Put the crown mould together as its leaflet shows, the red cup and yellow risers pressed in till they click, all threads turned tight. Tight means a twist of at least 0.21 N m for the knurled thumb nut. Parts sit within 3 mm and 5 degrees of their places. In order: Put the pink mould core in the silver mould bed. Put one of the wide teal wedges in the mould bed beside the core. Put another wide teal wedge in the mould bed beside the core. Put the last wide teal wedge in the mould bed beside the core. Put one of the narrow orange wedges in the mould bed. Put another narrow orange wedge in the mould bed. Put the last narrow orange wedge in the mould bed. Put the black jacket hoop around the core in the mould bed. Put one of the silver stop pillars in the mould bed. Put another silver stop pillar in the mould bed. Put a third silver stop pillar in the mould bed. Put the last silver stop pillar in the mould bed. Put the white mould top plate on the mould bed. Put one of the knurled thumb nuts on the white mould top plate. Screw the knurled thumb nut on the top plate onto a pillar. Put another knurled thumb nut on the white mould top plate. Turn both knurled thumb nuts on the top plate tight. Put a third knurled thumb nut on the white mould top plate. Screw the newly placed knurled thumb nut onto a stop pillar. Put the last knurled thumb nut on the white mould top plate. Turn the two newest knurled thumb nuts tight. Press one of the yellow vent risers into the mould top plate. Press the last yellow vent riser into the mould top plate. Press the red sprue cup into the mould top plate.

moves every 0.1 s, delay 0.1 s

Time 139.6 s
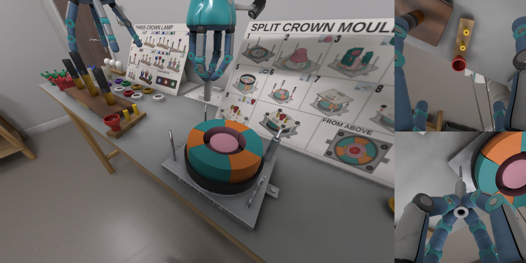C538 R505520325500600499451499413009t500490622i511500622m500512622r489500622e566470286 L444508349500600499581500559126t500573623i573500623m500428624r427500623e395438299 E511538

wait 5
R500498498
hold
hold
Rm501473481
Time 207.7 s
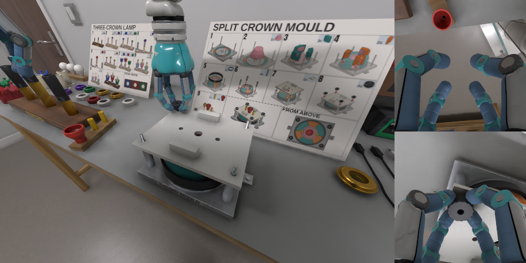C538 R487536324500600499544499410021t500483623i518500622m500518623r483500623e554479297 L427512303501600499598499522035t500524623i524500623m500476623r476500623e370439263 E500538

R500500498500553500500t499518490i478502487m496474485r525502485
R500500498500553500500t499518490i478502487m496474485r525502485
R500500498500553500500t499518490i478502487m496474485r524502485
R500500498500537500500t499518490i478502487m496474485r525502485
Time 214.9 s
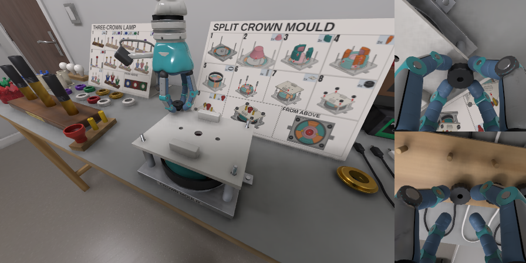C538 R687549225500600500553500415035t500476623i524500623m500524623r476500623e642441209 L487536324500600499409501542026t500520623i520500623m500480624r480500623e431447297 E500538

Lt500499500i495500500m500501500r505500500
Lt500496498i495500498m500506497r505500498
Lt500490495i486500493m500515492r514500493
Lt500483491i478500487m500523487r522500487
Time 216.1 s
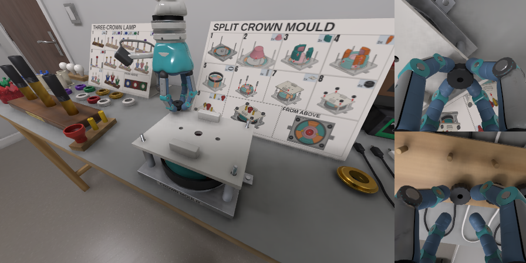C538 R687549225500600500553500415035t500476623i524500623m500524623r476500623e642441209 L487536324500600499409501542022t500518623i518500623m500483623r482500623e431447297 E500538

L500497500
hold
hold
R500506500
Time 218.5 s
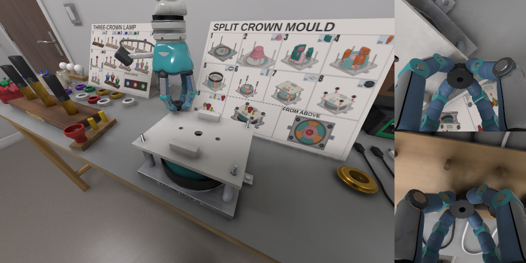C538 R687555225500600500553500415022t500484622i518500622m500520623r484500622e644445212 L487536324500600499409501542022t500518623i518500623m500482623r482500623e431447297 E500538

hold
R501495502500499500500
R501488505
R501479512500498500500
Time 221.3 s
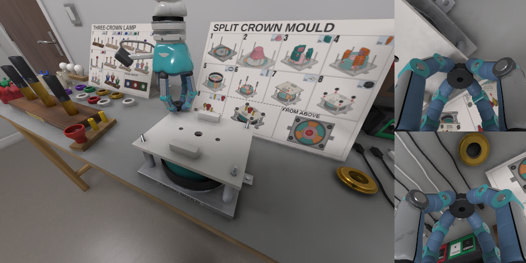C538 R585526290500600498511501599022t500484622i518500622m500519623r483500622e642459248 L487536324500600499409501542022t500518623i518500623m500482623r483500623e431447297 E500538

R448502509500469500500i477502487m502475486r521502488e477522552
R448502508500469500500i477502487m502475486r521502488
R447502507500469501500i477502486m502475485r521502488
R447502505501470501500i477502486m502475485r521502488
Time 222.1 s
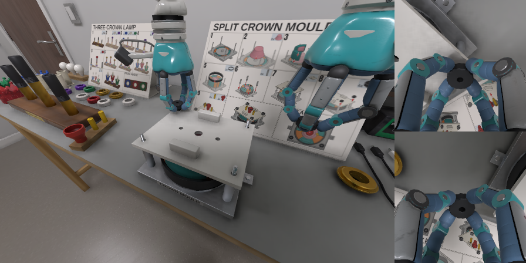C538 R538528294500600499426501567022t500484622i518500622m500519623r483500622e611474287 L487536324500600499409501542022t500517623i518500623m500482623r483500622e431447297 E500538

R449503486501478500500i477503487m503475485r521503488
R453503479501483501500i477503487m503475485r521503488
R460503473500489501500i477503487m503476486r521503488
R470502471500493500500i477503487m503476486r521503488
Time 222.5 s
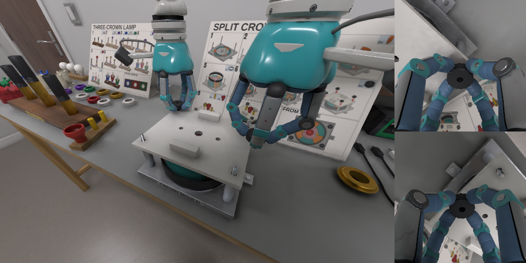C538 R518530285500600500411500545022t500484622i518500622m500519623r483500622e590477296 L487536324500600499409501542022t500517623i518500623m500482623r483500623e431447297 E500538

R482502475i477503486m503476485r521503488
R492501483500499501500i477503486m503475485r521503488
Ri477503487m503476486r521503489
R500499498i477503487m503476486r520503488
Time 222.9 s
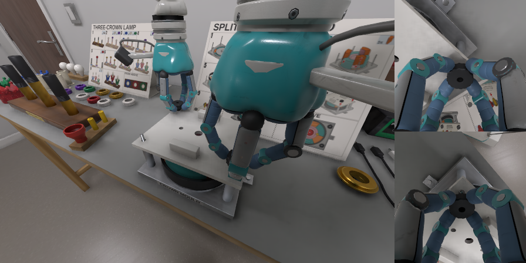C538 R513531278500600500409500542022t500484622i518500622m500519622r483500622e583479297 L487536324500600499409501542022t500517623i518500623m500482623r483500623e431447297 E500538

Ri477503487m503476486r520503489
Ri477503487m503476486r521503489
Ri477503487m503476486r520503489
R501499501i477503487m503476486r520503489
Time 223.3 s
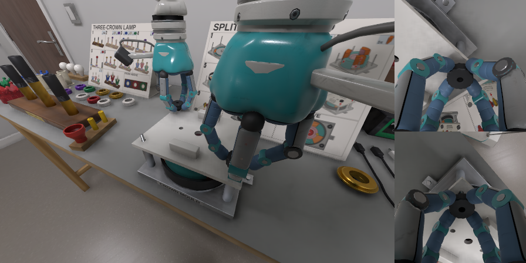C538 R513531278500600500409500542022t500484622i518500622m500519622r483500623e583479297 L487536324500600499409501542022t500517623i518500623m500482623r483500623e431447297 E500538

R501500502i477503487m503476486r521503489
R500500501i477503487m503476486r521503489
R500501499i476503487m503476486r520503489
R500503499i476503487m503476486r520503489
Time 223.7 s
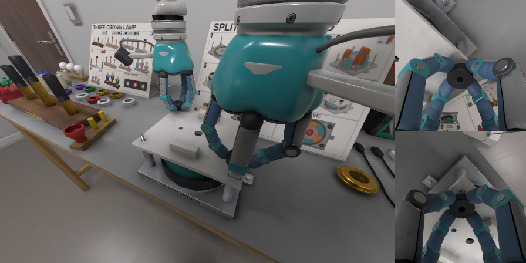C538 R513532279500600500409500542022t500484622i518500622m500519622r483500623e584479297 L487536324500600499409501542022t500517623i518500623m500482623r483500623e431447297 E500538

R500503499i476503486m503476485r521503488
R500504499t501514493i477503487m503476486r520503488 Lm501523487
R500504499t501514493i477503487m503476486r520503489
Rt501514493i477503487m503476486r520503489 Lm501523487
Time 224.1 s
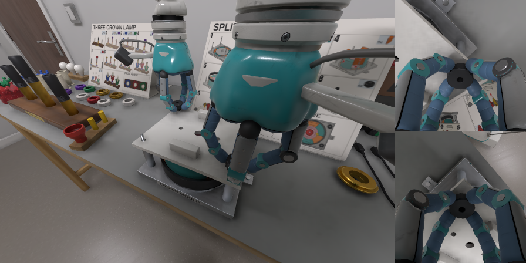C538 R513534279500600500409500542022t500484623i518500622m500519622r483500622e584480297 L487536324500600499409501542022t500517623i518500623m500482623r483500622e431447297 E500538

Ri477503487m503476486r520503489 Lm501523487
Ri477503487m503476486r520503489 Lm501523487
Ri477503487m503476486r520503489 Lm501523487
R499500499i477503487m503476486r520503489 Li476500485m501523487
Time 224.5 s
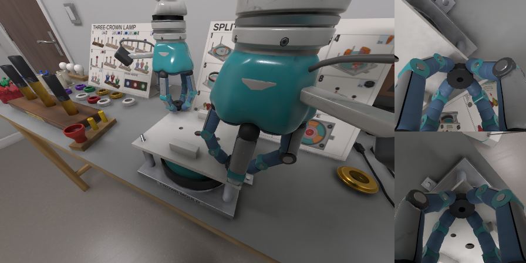C538 R513534279500600500409500542022t500484623i518500622m500519622r483500622e584480297 L487536324500600499409501542022t500517623i518500623m500482623r483500623e431447297 E500538

R499502499i477503487m503476486r520503489 Lm501523487
R499503498i477503487m503475486r520503489 Lm501523487
R499502499i477503487m503475486r520503489 Lm501523487
R498502499500512500500t501514492i476503486m503475485r520503489 Lm501523487
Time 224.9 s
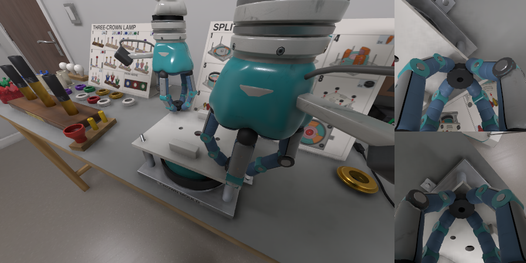C538 R513535279500600500409500542022t500484623i518500622m500519622r483500623e583481297 L487536324500600499409501542022t500517623i518500623m500482623r483500623e431447297 E500538

R498502499500534500500t501514492i476503486m503475485r520503489 L500498499m501523487
R499501499500550500500t501514492i477503487m503476486r520503489 L500498499500512500500m501523487
R499501499500554500500t501514492i477503487m503476486r520503488 L499498499500534500500m501523488
R499501500500555500500t501514493i477503488m503476487r520503489 L500498499501549500500i477500486m501523488
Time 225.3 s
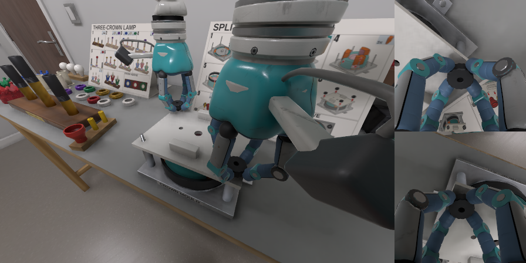C538 R513535278500600500452500588022t500484622i518500622m500519622r483500622e583484296 L487536324500600499422501562022t500517623i517500622m500482623r482500623e430448297 E500538

R499501500500555500500t501514493i477503487m503476486r520503489 L500498499501554500500m501523487
R499501500501555500500i477503487m504476486r520503489 L500498499500554500500m501523487e497505501
R499501500501555500500i477503486m504476486r520503489 L499498499500554500500m501523487
R500501500500555500500t501514492i477503486m504476486r520503489 L500498499500554500500m501523487
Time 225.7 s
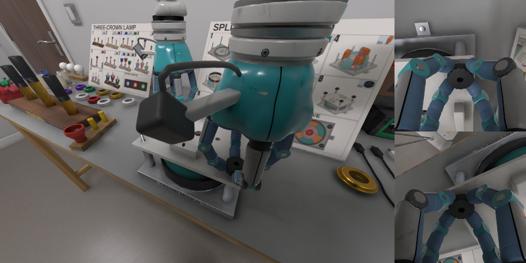C538 R512535278500600500532500595022t500484622i518500622m500519622r483500622e583489295 L487536324500600499491501600021t500518623i517500622m500483623r482500623e428451298 E500538

R500501500500556500500t501514492i477503487m504476486r520503489e501500500 L500498499500555500500m501523487
R500501500500555500500i478503487m504476486r520503489 L499498499500555500500m501523487
R501501500501555500500i478503487m504476486r520503489 L499498499501554500500m501523487
R501501500501555500500t501514493i478503487m504476486r520503489e501500500 L500498499501554500500m501523487
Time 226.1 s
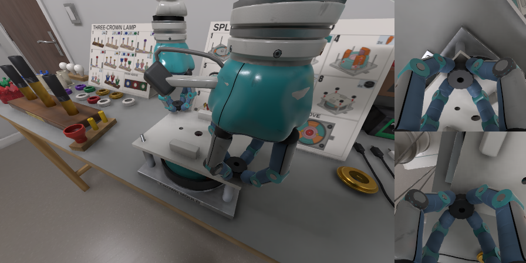C538 R512535278500600500591500541022t500484622i518500622m500519622r483500622e583490294 L487536324500600499567501574021t500518623i517500622m500483623r482500623e426455298 E500538

R501501500500555500500i478503487m504476486r520503489e501495501 L500498499500555500500m501522487
R501501500500555500500t501514493i477503488m504476487r520503490 L499498499500554500500m501523487
R501501500500555500500t501514493i477503488m504476487r520503490e501499500 L499498499500554500500m501522487
R501501499500555499500i477503487m504476486r520503489e501497501 L499498499500555500500m501522488
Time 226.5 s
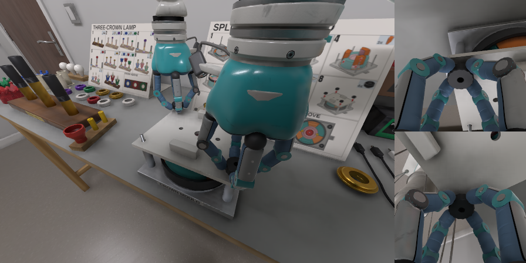C538 R512535279499600500592501461022t500484622i518500622m500519622r483500622e583489295 L487536324500600499600500501021t500518623i517500622m500483623r482500623e425457299 E500538

R501501499500556499500i476503486m504476486r520503489 L499498499500555500500m501522488
R501501499500555500500t501514493i477503487m504476486r520503489e502504499 L499498499500554499500m501522488
R501501498500555500500t501514493i477503487m504476486r520503489e501497501 L499498499500554499500m501522488
R501501498500555499500t501514493i477503487m504476486r520503489 L499498499500555500500m501522488
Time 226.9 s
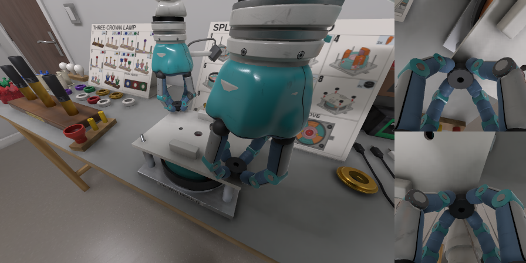C538 R512535279500600500534500406022t500484622i518500622m500519622r483500622e583489295 L487536324500600499568499427021t500518623i517500622m500483623r482500623e424460299 E500538

R501501498500554500500i477503487m504476486r520503489 L499498499501554500500m501522487
R501501498500555500500i477503487m504476486r520503489e501500500 L499498499501554500500m501522488
R500501497500555500500i477503487m504476486r520503489 L499498499500554500500m501522488
R500501498500555500500t501514492i477503486m504476486r520503489e499506498 L499498499500554500500m501522488
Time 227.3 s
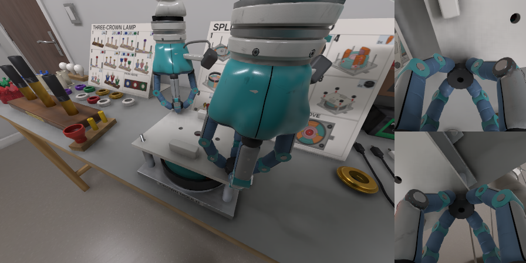C538 R512535279500600500454500411022t500484623i518500622m500519622r483500622e583490295 L487536324500600499493499400021t500518623i518500622m500483623r483500622e423462299 E500538

R500501498499555500500t501514492i477503487m504476486r519503489 L499498499500555500500m501522488
R499501498499543500500t501514492i477503487m504476486r519503489 L499498499500555500500m501522488
R499500498500521500500t501514493i478503488m504476487r520503490 L499498499500554500500m501523487e501501500
Rt501514493i477503488m504476487r519503490 L499498499500542500500m502523487
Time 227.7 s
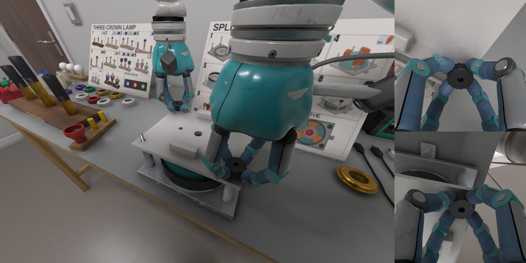C538 R512535279500600500413500452022t500484622i518500622m500519622r483500622e583493293 L487536324500600499422499437021t500517623i517500622m500483623r483500622e423463299 E500538

Rt501514493i477503487m504476486r519503490 L499498499500520500500m502523487
R499501498i477503487m504476486r519503489 Lm502523487
Rt501514493i477503487m504476486r519503490 Lm502523487
Rt501514493i477503487m504476486r519503490 Lm502523487
Rt500507497i488502495m502487495r510502496 Lt500491496i487500494m501512495r512500495
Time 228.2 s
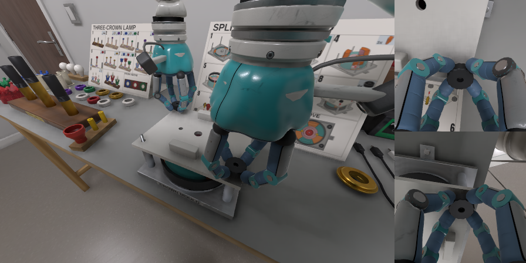C538 R512535279500600500412500452022t500483622i518500622m500519622r483500622e583493293 L487537324500600499412499452021t500517623i518500622m500483623r483500622e423463299 E500538

Rt500501500i499500500m500499500r501500500 Lt500501500i499500500m500501500r501500500
R499500498500498500500t500499500i501500500m500501500r499500500 L499497499500498500500t500502500i501500500m500499500r499500500
R499500498500497500500t500497500i502500500m500503500r498500500 L499498499500496500500t500503500i502500500m500498500r497500500
R499501498500485500500i502500499r498500499 L499498499500485500500t500503499i503500499m500497499r497500499
R500500498500464499500i502500500m500502500 L500498499500465500500
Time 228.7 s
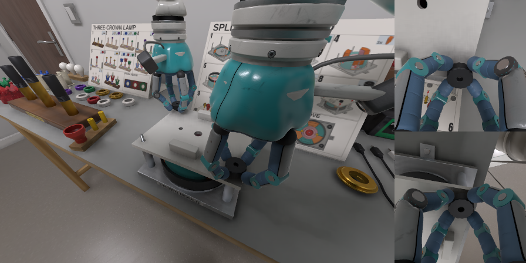C538 R512536279500600500415500447027t500480623i520500623m500521622r480500623e583492294 L487536324500600499415499447027t500520623i520500623m500480624r480500623e423463299 E500538

R500499499500450499500m500500499r499500500 L500498499500451500500
R500499499500447500500i501500500 L500499499500447500500t500501500m500498500r499500500
R500499499499446500500i499500500m500499500 L500499499500446500500e502494500
R500498499500445500500i499500500 L501499499500445500500t500501501i501500501r499500501
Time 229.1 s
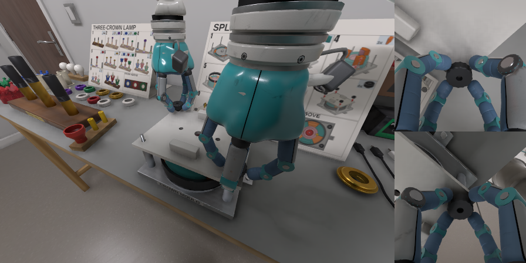C538 R512536278500600500472500404029t500480623i522500622m500522622r479500623e583487295 L487536324500600499471499404031t500522622i522500622m500478623r478500622e423461299 E500538

R500499499500446500500 L501498499500446500500
R500499499500446500500 L500499499500446500500
R500499499500446500500 L500498499500446500500
R500498499500445500500 L500498499499446500500
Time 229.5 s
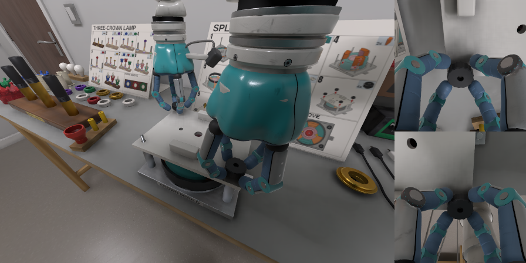C538 R512536279500600500551500414028t500480623i521500622m500521622r479500623e583483296 L487537324500600500550500414033t500523623i523500623m500477623r477500623e424460299 E500538

R500498499500445500500t500499500i501500500r499500500 L500499499499446500500
R500499499500446500500t500498500m500501500 L500499499500446501500e505494500
R500499499500446500500 L500499499500446501500
R501498499499446500500i501500500r499500500 L500498499500446500500
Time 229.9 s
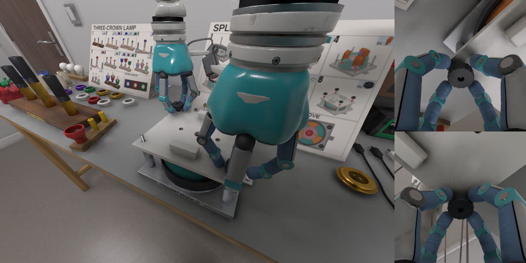C538 R512536278500600500598500479030t500478623i522500622m500522622r478500623e582478297 L487536324500600499598500478033t500523623i523500623m500477623r477500623e425458299 E500538

R500498500500445500500t500499500r499500500 L500498499500446500500
R500499500500446500500i501500501m500501501 L500498499500446500500
R500499499500446500500 L500499499500446500500e504491499
R500499499500445500500 L500499499500446500500
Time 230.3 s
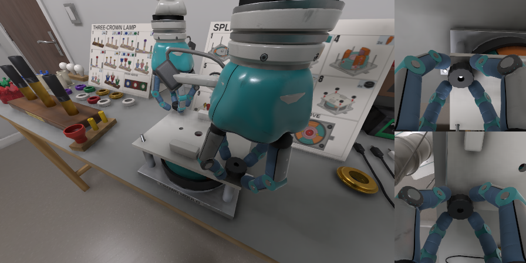C538 R512536279500600500582500558032t500477623i523500623m500523623r478500623e582475298 L487536324500600499583500556033t500523623i523500623m500477623r477500623e426455298 E500538

R500499499500445500500 L500498499500446501500
R500498499500446500500 L500498499500446501500
R500498499500446500500 L500499499500446500500
R500499499500445500500 L500499499500446500500
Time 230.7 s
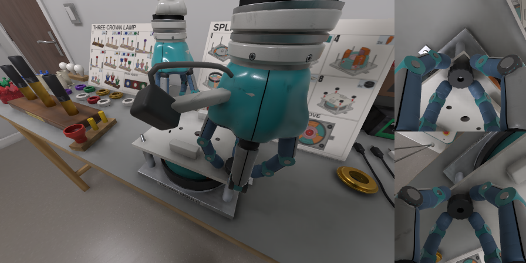C538 R512536279500600500513500599033t500477623i523500623m500523623r477500623e582471298 L487536324500600499516501599033t500523623i523500623m500477623r477500623e427452298 E500538

R500499499500445500500 L500498499500446500500
R500499499500446500500 L500498499500446500500
R500499499500446500500 L500499499500446500500
R500498499500445500500 L500499499500446500500e508490498
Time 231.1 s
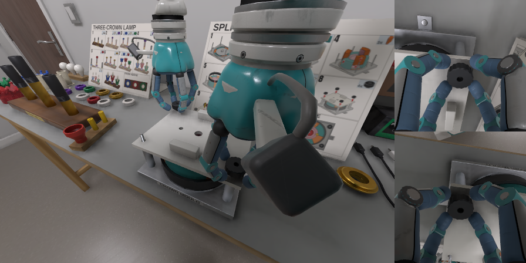C538 R512536279500600500436500577033t500477623i523500623m500523623r477500623e581469298 L487536324500600500438500579033t500523623i523500623m500477623r477500623e429449297 E500538

R500498499500446500500 L500499499500446500500
R500499499500446500500 L501498499500446500500
R500499499500458499500 L500498499500458500500
R500499499500480499500 L500498500500480500500
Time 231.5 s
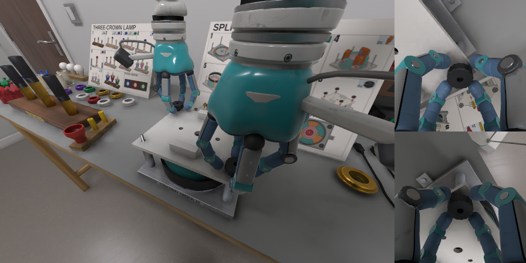C538 R512536279500600500400500508033t500477623i523500623m500523623r477500623e581466298 L487536324500600500401500511033t500523623i523500623m500477623r477500623e432445296 E500538

R500499499500495500500
hold
L500499498500500500500
R500499499500500500500
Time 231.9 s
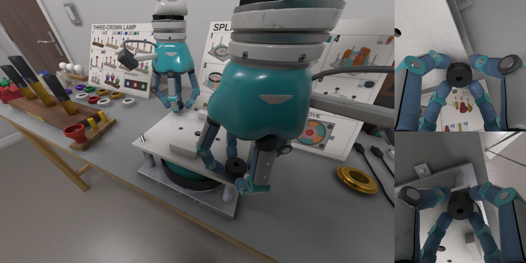C538 R512536279500600500400500498033t500477623i523500623m500523623r477500623e581466298 L487536324500600500400500501033t500523623i523500623m500477623r477500623e433445296 E500538

hold
L500498500
Rt500505500i494500500m500495500r504500500 Lt500495500i494500500m500505500r505500500
R500498499500501500500 L500498499500501500500
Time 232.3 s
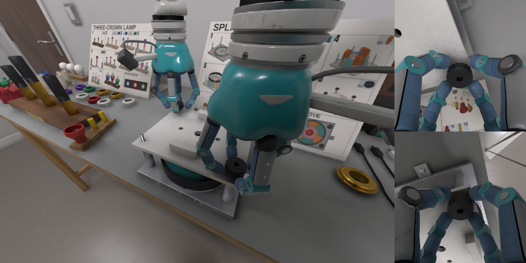C538 R512536278500600500400500498031t500478623i522500623m500523623r478500623e581466298 L487536324500600500400500501032t500522623i522500623m500477623r478500623e433444296 E500538

R500498499500502500500t500505500i494500500m500494500r504500500 L500499499500502500500t500494500i494500500m500505500r506500500
R500499499500503500500t500505500i494500499r502500500 L500499499500503500500t500494500i499500500m500505500r506500500
R500499499500515500500t500504498i493500497m500493497r506500498 L500499499500515500500t500497498i494500497m500505498r505500498
R500499500500535500500t500510495i484500492m500484492r515500493 L500499499500535500500t500491495i484500492m500514493r514500493
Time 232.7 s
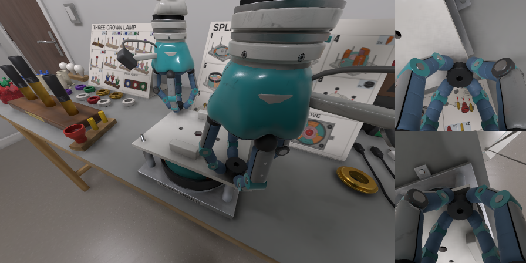C538 R512536278500600499400500509025t500482624i518500624m500520624r480500623e581467298 L487536324500600500401500512024t500518624i519500624m500481624r482500624e432445297 E500538

R500499500501549500500t500514492i478500487m500477487r522500488 L500499499500549500500t500488493i480500490m500518490r518500490
R500498500501554500500t500511494i482500490m500482490r517500491 L500499499500554500500
R500498500500554500500t500512494i480500489m500480489r518500491 L500498499500554500500i482500491
R500498500500554500500t500513493i478500488m500478488r520500490 L500498499500554500500
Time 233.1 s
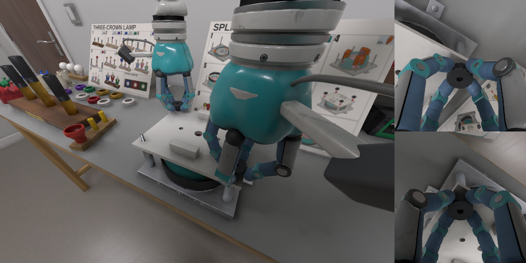C538 R512536278500600499435500576022t500483623i517500623m500518623r482500622e581470298 L487536324500600499438500578022t500517623i518500623m500482623r482500623e429449298 E500538

R500498499501554499500t500515491i476500485m500476486r522500487 L500498499500554499500t500488494m500517491r518500490
R500498499501554499500 L499498499501554499500t500489495m500516492r517500491
R501498499500555500500t500515492 L499498499501554500500
R501498499500555500500i477500486 L499498499500554500500t500488494m500518491r518500490
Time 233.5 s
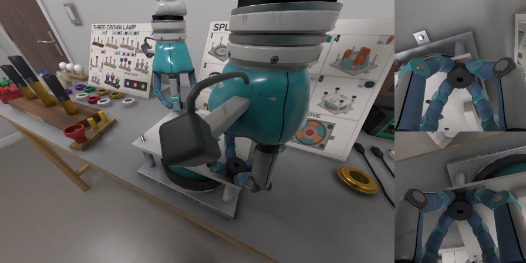C538 R512536278500600499511501599022t500483622i517500623m500518623r482500622e582473298 L487536324500600499514500599022t500517623i517500623m500482623r482500623e427453298 E500538

R501498499501554500500e501503499 L500498499500554500500t500486493i480500489m500520489r521500488e498505500
R501498499501553500500 L499498499501554500500t500485491i478500487m500522487r523500486
R501498499500554500500 L499498499501554500500t500484491i477500486r524500485
R501498499500555500500 L499498499500554500500m500522487
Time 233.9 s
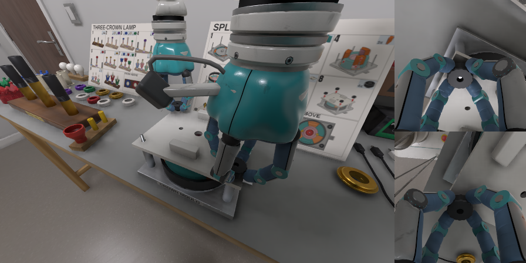C538 R512536279500600500580500560022t500483622i517500623m500518623r482500622e582475297 L487536324500600499582500557021t500517623i517500623m500482622r483500623e426456298 E500538

R501498499500554500500 L499498499500554500500i477500487
R501498499500553500500 L499498499501554500500
R500498498500554499500 L499498499501554500500
R500497498500554499500 L499498499500554500500
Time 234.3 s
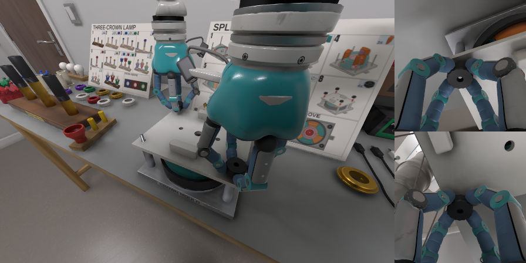C538 R512536279500600500599500483022t500483622i517500623m500518623r482500622e583479297 L487536324500600500598500479021t500517623i517500623m500482622r483500623e424459299 E500538

R500497498500554500500 L499498499500554500500
R500498498500554500500 L499498499500554500500e499502500
R500498498500554500500 L499498499500554500500
R500497498501554500500 L499498499500554500500
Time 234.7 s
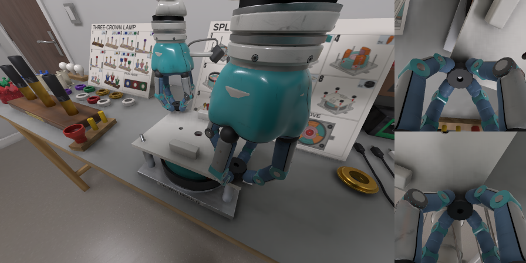C538 R512536279500600499555499416022t500483622i517500623m500518623r482500622e583484296 L487536324500600499552499414021t500517623i518500623m500482622r483500623e424460299 E500538

R500497498501554500500e500505499 L499497499501554500500
R500498498500554500500 L499497499501554500500
R499497499500554500500 L500498499500554500500
R499497499500554500500 L500498499500554500500
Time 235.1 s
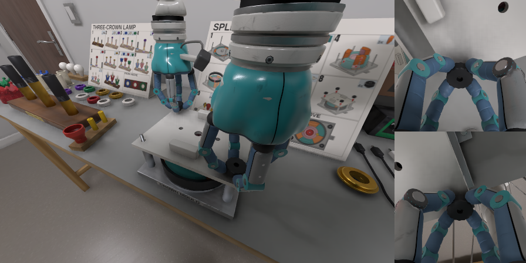C538 R512536278500600500477500403022t500483622i517500623m500518623r482500622e583487295 L487536324500600499473499404021t500517622i518500623m500482622r483500623e423462299 E500538

R499497499500554500500 L500497499500554500500t500487493i479500489m500519490r520500489
R499497499500555500500 L500497499500554500500t500489495i483500492m500516493r516500492
R499497499500542500500 L500498499500542500500m500516492
R499497499501520500500 L500498499500520499500r517500491
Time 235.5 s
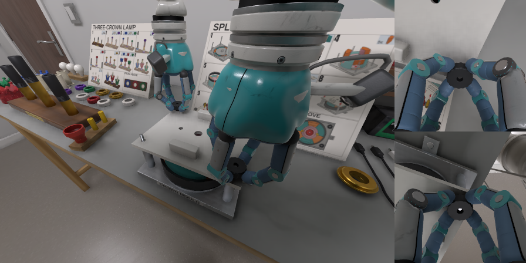C538 R512536278500600499417500445022t500483622i517500623m500518623r482500622e583492294 L487536324500600499415499448022t500517623i518500623m500482623r483500623e423464299 E500538

L500498499500505499500
R500497499500501500500
hold
hold
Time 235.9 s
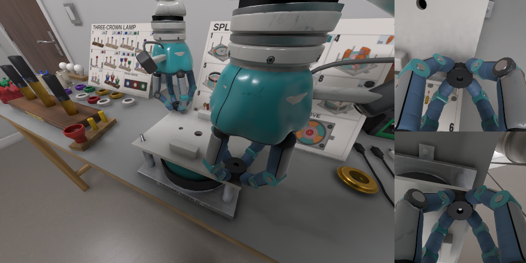C538 R512536278500600499414500449022t500483622i517500623m500518623r482500622e583493294 L487536324500600499413500451022t500517623i518500623m500482623r483500623e422464299 E500538

hold
hold
R500496499
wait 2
R500496499500499500500t500508496i487500494m500488494r511500495 Lt500494497i491500496m500509496r509500496
R500496499500498500500t500499500i499500500m500499500r501500500 L500498499501499500500t500499500i499500500m500501500r501500500
R500497499500498500500t500498500i501500500m500501500r499500500 L500498499501497500500t500502500i501500500m500499500r499500500e502497501
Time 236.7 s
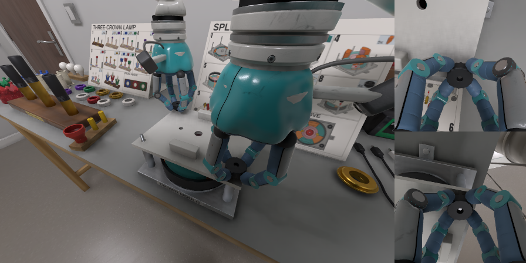C538 R513536278500600499415500448023t500482623i518500623m500519623r481500623e583492294 L487536324500600499413500451023t500518623i519500623m500481623r482500623e422464299 E500538

R499497499500493500500t500497500i502500500m500502500r498500500 L500499499500493501500t500503500i503500500m500497500r498500500e502497500
R500498499500475500500i502500499m500503499r497500499 L500499499500476501500t500504499i504500499m500496499r497500499
R500499499500456500500i502500499 L499499499500457500500
R500499499500448500500t500499500r499500500 L499498499500448500500i502500500m500498500r498500500
